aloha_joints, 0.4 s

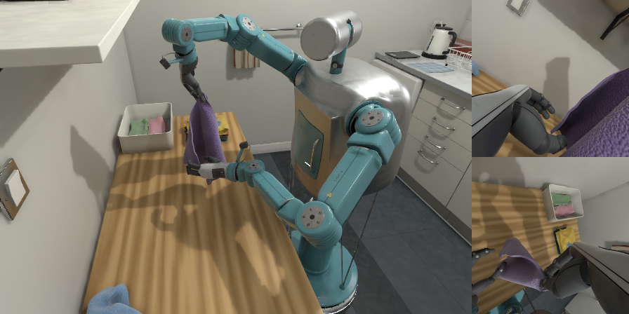R joints 134 3 -120 51 131 -116 103, 497 -95 388, -48 33 -82, 21 -86 -47, 0, tips 18 41 123, 22 51 126, 4 44 123. L joints 62 33 -84 112 157 45 -14, 531 -34 183, 32 -92 -21, -95 -33 0, 44, tips 15 -17 124, 21 -77 125, 4 -77 126. Torso joints 277. Base. Camera 604 815 772, -20 -80 -56, -97 24 0
[1.078, 0.579, -1.473, 1.962, 2.745, 0.791, -0.241, 0.46, 0.015, -0.017, 0.124, 0.021, -0.077, 0.125, 0.004, -0.077, 0.126, 2.344, 0.061, -2.091, 0.888, 2.290, -2.016, 1.795, 0.00, 0.018, 0.041, 0.123, 0.022, 0.051, 0.126, 0.004, 0.044, 0.123, 0.277, 0.000, 0.000, 0.000]

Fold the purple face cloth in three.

[1.077, 0.575, -1.473, 1.958, 2.744, 0.791, -0.241, 0.46, 0.015, -0.017, 0.124, 0.021, -0.076, 0.125, 0.004, -0.077, 0.126, 2.344, 0.060, -2.091, 0.886, 2.290, -2.018, 1.795, 0.00, 0.021, 0.078, 0.102, 0.017, 0.021, 0.108, 0.006, 0.035, 0.117, 0.277, 0.000, 0.000, 0.000]
